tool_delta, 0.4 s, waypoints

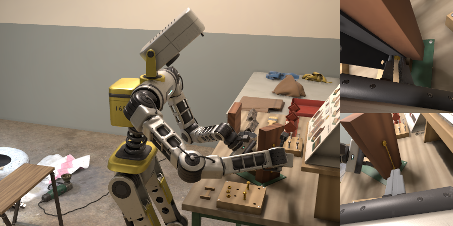R 403 704 1440, 24 47 85, 96 0 -27, 0. L 373 793 1583, 74 64 -21, -65 60 -47, 12. Base. Camera 1667, 0 33 94, 100 0 0

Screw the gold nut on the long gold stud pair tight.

R500500500 L499503502551500539496 B500500500
